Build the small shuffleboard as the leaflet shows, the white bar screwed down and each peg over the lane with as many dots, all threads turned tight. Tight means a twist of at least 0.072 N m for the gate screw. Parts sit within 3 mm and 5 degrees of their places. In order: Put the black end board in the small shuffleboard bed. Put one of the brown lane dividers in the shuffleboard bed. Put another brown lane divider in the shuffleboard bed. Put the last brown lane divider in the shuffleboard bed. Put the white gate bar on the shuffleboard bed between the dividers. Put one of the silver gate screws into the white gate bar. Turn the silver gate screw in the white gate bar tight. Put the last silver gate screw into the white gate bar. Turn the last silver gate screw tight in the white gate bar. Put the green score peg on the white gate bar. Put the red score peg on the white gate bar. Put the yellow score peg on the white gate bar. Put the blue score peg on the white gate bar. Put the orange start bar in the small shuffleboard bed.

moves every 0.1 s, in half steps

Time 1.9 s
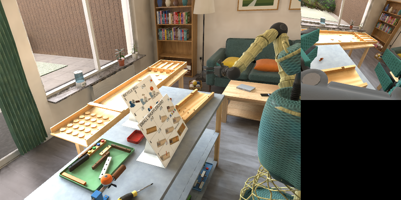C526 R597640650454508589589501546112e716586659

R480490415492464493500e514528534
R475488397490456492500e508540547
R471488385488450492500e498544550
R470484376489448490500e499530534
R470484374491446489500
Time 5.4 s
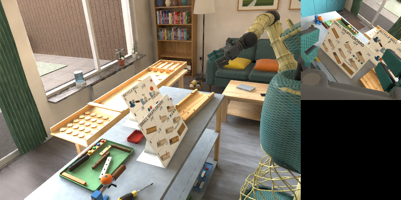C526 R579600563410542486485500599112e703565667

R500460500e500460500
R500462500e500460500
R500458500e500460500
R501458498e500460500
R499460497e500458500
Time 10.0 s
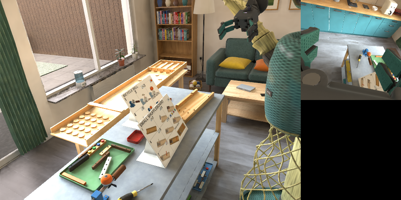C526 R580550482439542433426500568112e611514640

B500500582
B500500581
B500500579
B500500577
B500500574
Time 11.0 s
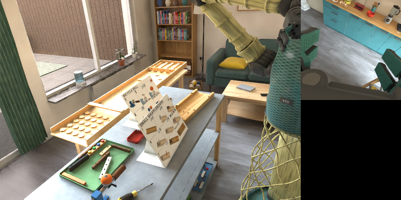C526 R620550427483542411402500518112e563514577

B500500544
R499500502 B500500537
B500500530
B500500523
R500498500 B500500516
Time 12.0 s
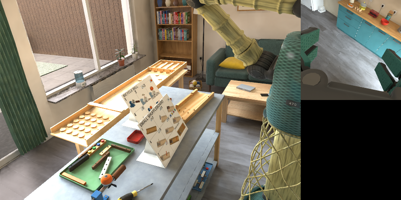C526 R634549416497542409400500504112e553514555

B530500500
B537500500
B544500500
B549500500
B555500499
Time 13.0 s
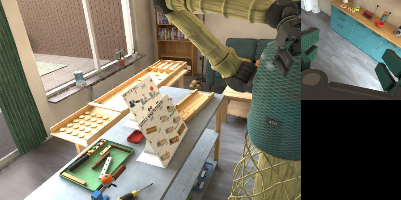C526 R590550377497542409400500504112e511514518

B568500500
B568500500
B566500500
B563500500
B559500500
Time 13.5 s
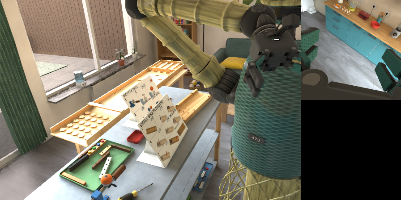C526 R562550352497542409400500504112e484514493

B554500500
B550500500
B544500500
B537500500
B530500500
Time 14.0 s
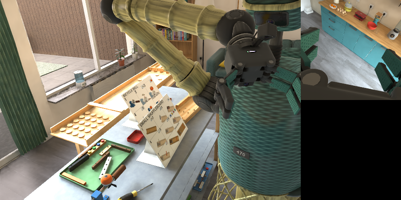C526 R543550335497542409400500504112e465514476

B522500500
B514500500
B507500500
B501500497
B500500491
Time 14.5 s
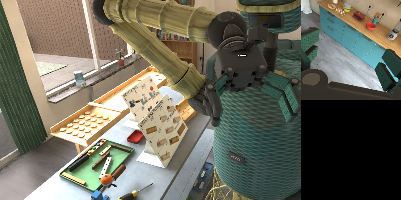C526 R538550330497542409400500504112e460514472

B500500483
B499500475
B499500468
R501498503 B500500461
B500500454
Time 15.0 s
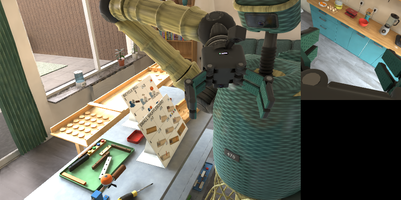C526 R527550338487542410401500514112e464514486

B500500447
B500500441
B500500437
R502500501 B500500432
B500500428
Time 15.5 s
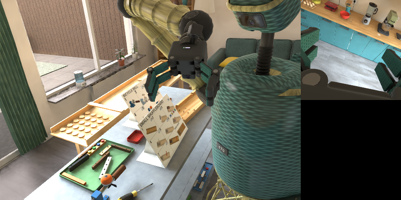C526 R506550357467542416407500536112e478514516

R500500500 B500500424
B500500421
B500500419
B500500418
B500500418
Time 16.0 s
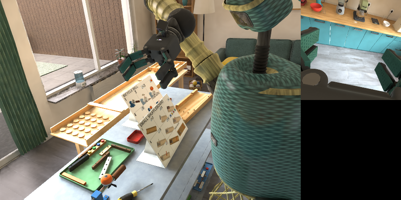C526 R486550388443542429422500563112e507514548

R500500500500502500500 B500500418
B500500419
B500500420
B500500423
B500500426
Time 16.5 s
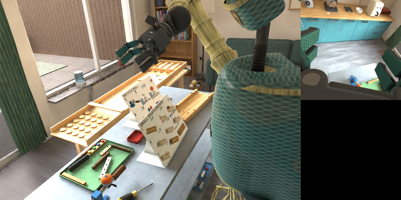C526 R477550422426542448443500582112e546514571

R501500496 B500500430
B500500434
B500500440
B500500445
R499500497 B500500452
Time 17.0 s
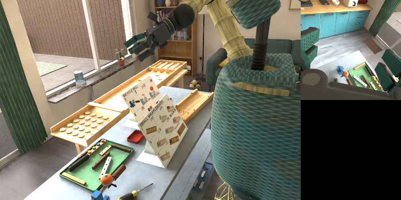C526 R477550453415542469465500594112e580514579

B500500458
B500500465
B500500472
R499500497 B500500480
B500500488
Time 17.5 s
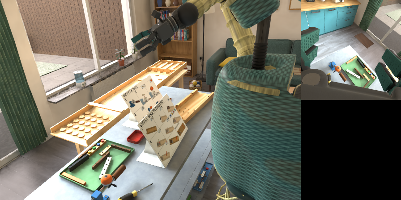C526 R481550470411542481479500598112e597514581

R497500497500498500500
hold
hold
hold
hold
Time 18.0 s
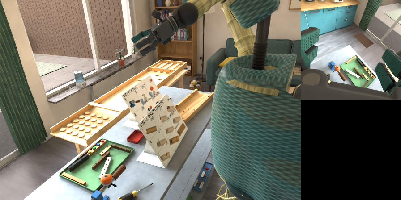C526 R480550471411542481479500598112e598514581

R498502499
R494508500
R484520503500498500500
R474536508500498500460
R458558513500496500460
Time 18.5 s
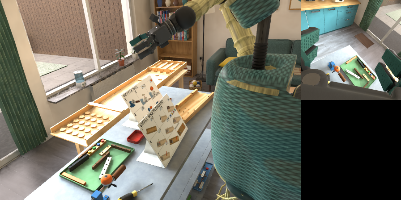C526 R477554472411542480478500598111e595516582

R444574517500494500460
R430592521500492500460
R424602525500492500460
R422606526500490500467
R422606526500488500500
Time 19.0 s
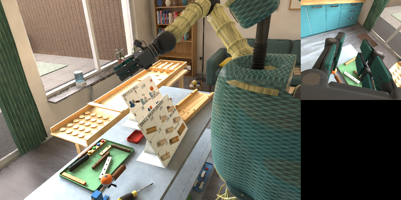C526 R458579478413543474471500596026e575531589

R422606526501488498500
R420606526501486498500
R420606526501482498500
R419606528501482496500
R418606530501482496500
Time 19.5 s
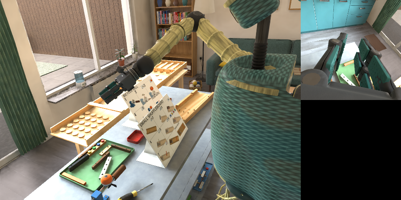C526 R436609485419545462458500591026e558551595

R419606528504480495500
R419606528504480495500
R418602530504480495500
R420604532504480493500
R417602533507482492500
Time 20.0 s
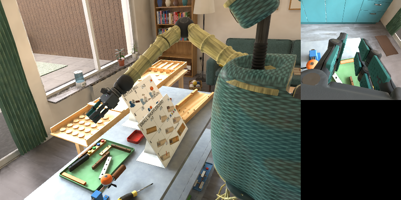C526 R413638493431551449441500580026e540554584

R418602531509484492500
R418602531509484492500
R418602531510484491500
R416600531510484491500
R415600528511486491500
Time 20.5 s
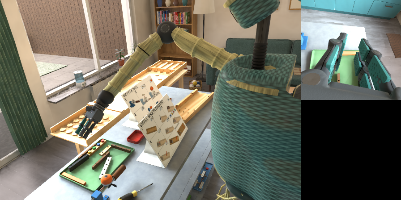C526 R391667501445560442427500569026e514557556

R415604528511486491500
R417604527511488493500
R424606525510490495500
R441602520509492497500
R458592513508496496500
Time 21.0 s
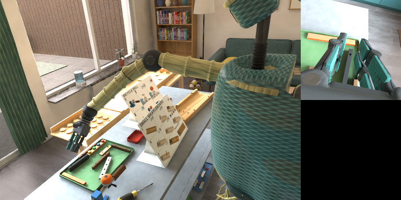C526 R370697508458569441419500559026e494589536

R477572507504498499500
R489554503
R495530503
R499514502502502501500
hold
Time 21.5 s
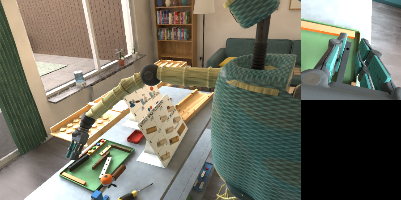C526 R367709509459571442418500557026e492603533

R502500501
hold
hold
R499504502
R502508501
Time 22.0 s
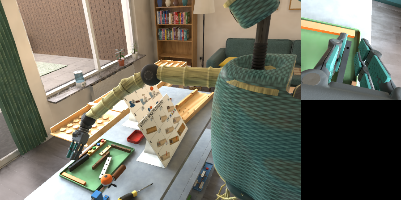C526 R367710510459571443418499558026e492604533

R504516501
R505520504
R505518504
R504512501
R501510496
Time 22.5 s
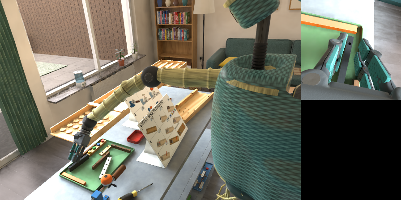C526 R368714510459571443418499558026e492606534

R499510496
R501510498
R500510500
R500510500
R500510500
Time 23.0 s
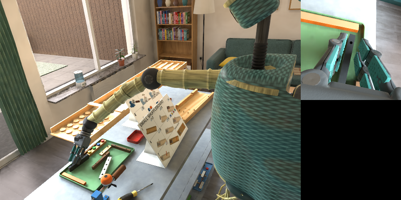C526 R368717510459571443418499558026e492609533

R500510500
R500510500
R500508500
R500508500
hold
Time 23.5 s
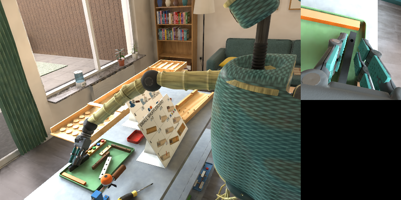C526 R368720510459571443418499558026e492612533

hold
R500500500498500499474
hold
hold
hold
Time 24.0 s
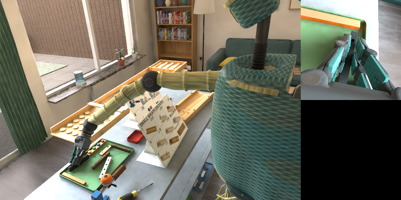C526 R368720510459570442418500558013e492613533

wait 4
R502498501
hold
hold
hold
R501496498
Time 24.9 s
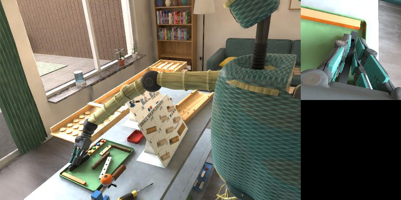C526 R368720510459570442418500558013e492613533

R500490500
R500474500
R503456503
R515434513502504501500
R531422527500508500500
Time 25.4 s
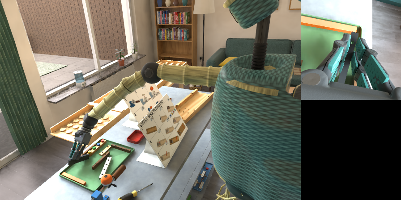C526 R369711511458570443419499559014e493602536

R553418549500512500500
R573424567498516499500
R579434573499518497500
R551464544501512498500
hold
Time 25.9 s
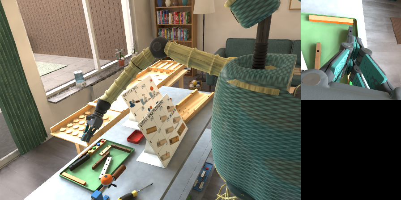C526 R385692526449570450429499570000e505573552

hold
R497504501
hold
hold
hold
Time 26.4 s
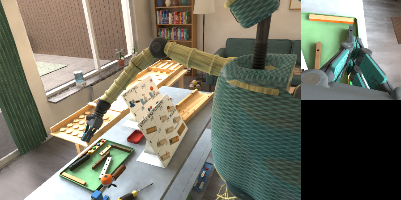C526 R385693526450571450428499570000e505573552

R499500497
R499502497500500500526
R497504497
R487512489500496500500
R470526475500492500500
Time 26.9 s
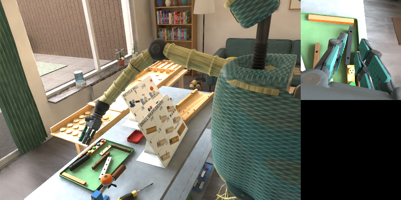C526 R383695525451570448427499568026e504575551

R458540463500490500500
R450554454500488500500
R451558456500488500500
R461558464499490502500
R476548477501494503500
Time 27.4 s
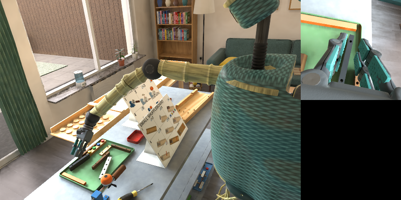C526 R371710514457571443420500560026e494597539

R489530490
R497512497
R500504500500500500500
hold
hold
